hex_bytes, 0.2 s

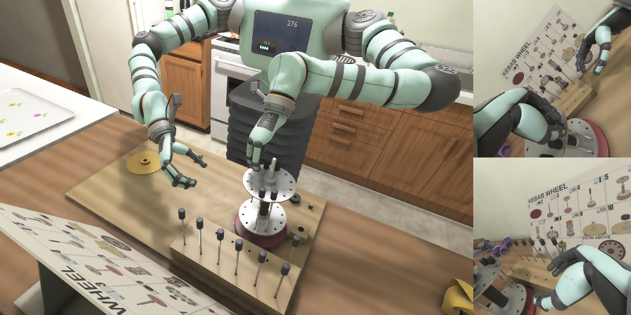R -62 391 425, 87 43 -23, -34 18 -92, 40, tips 13 13 105, 18 66 105, 3 66 105. L 70 354 431, 2 100 -4, 47 3 88, 9, tips 13 -29 105, 18 -50 105, 3 -51 106. Base. Camera 541, 5 62 78, 100 -7 0

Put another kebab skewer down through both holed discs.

8008008008008008007FC8008008008008008008008008007FF7FE7D2800800800CA17FF8368018007CB7FF8007D6800800800800
